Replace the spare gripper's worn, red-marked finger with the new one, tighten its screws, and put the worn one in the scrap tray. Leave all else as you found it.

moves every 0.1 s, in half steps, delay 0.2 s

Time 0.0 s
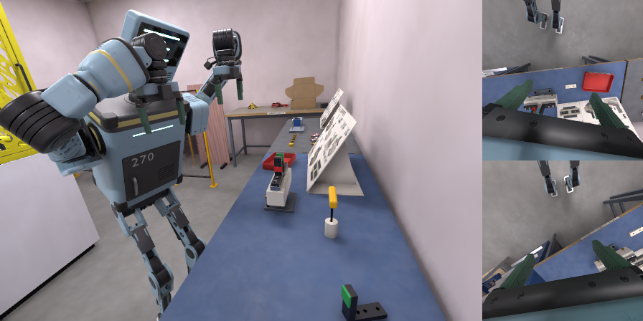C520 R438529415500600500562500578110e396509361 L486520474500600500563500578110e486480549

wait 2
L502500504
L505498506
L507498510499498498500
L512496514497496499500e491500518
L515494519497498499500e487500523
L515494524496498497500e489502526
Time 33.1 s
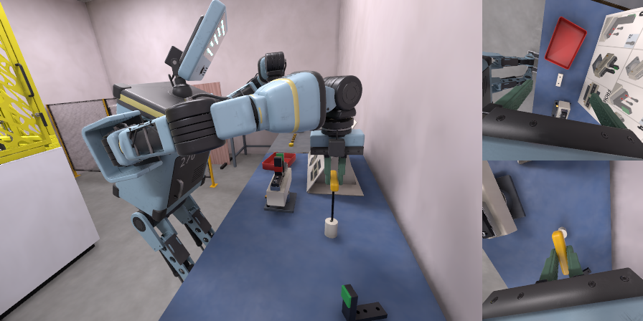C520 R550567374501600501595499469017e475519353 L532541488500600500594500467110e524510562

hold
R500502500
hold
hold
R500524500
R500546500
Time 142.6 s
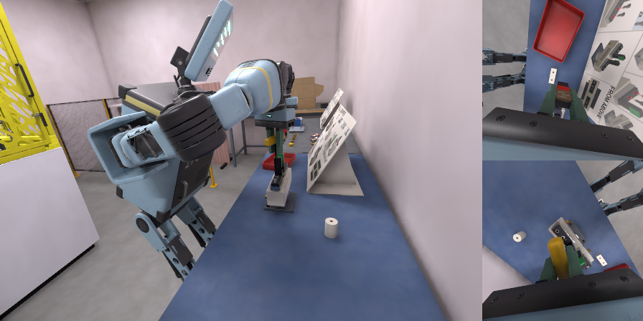C520 R519555408500600500427500569017e475517346 L538554477500600500594500467024e534513554

hold
R500502500500548500500
R500502500500596500500e493482499
R500502500500612500500
R500502500500614500500
R500502500500614500500e491478500
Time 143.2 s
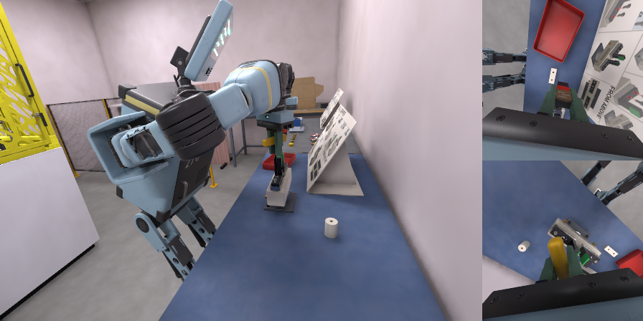C520 R519556408500600500465500594017e474514346 L538554477500600500594500467024e534512554

R500500500500614500500
R500500500500614500500
R500502500500614500500e488476499
R500500500502614499500
R498500501500614500500
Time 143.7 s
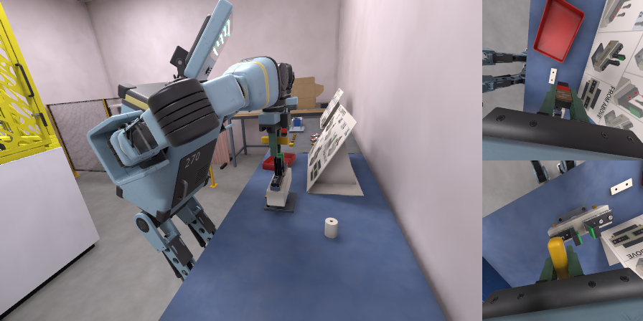C520 R519556408500600500566500575017e472508347 L538554477500600500594500467024e534512554

R498500501500616500500e491476505
R498500501500614500500
R498502501500612500500e490474507
R500502500500614500500
R501500502500614500500
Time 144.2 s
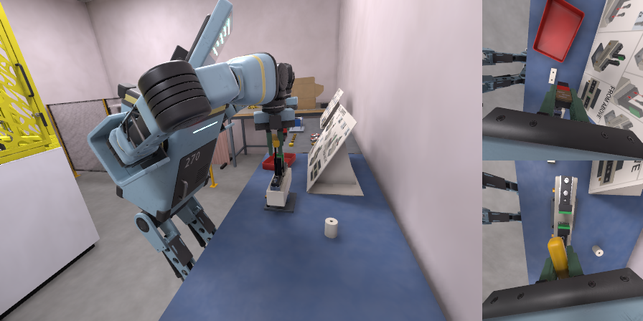C520 R519556408500600500597500477017e469502348 L538554477500600500594500467024e534512554

R501500502500614500500e490470512
R500500500502614499500
R500500500502614499500e485468510
R501500502500614500500
R501500502500614500500
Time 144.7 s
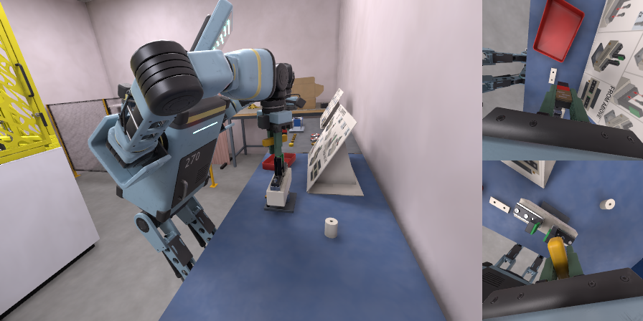C520 R518556408500600500526500403017e466494351 L538554477500600500594500467024e534512554

R501500502500616500500e488466520
R500500500502614499500
R500500500500614500500
R501500502500614500500e487466527
R500500500500614500500
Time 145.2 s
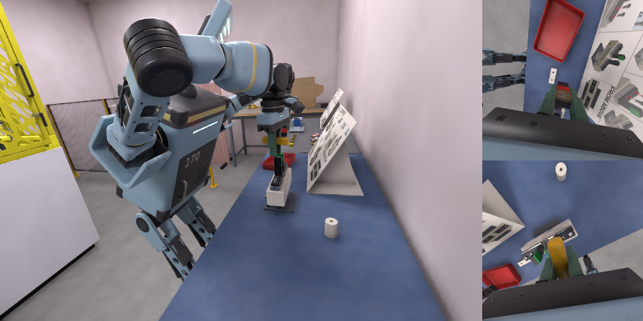C520 R518556408500600500426500432017e463485356 L538554477500600500594500467024e534512554

R500500500500606500500
R500500500500566500500
R500500500500522500500
hold
hold
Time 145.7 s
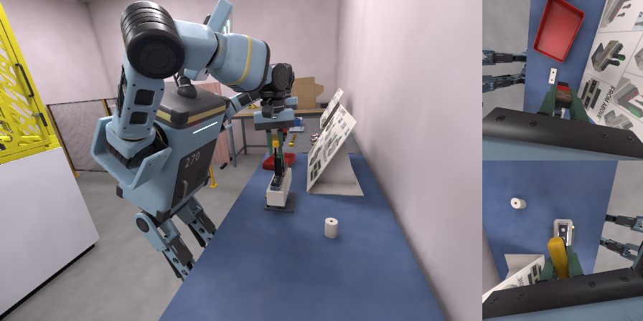C520 R519556408500600499400500509017e461479362 L538554477500600500594500467024e534512554

R500494500500494500500
R500490500500486500500e503510487
R500492500500470500500e510528472
R500500500501450502500e521552458
R500502500501422502500e526564455
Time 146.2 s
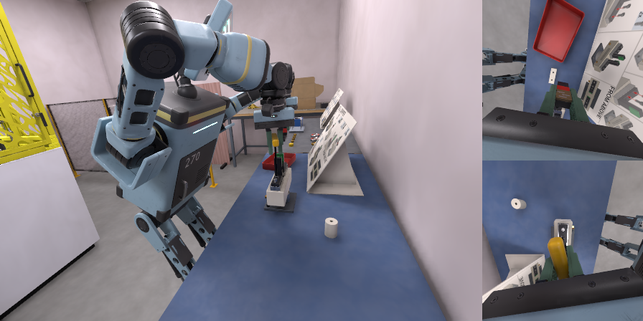C520 R519555408500600500400500501017e462482359 L538554477500600500594500467024e534512554

R502502499500400500500
R500502500499388498500
R498500501500388500500
R498500501500388500500
R500500500500388500500
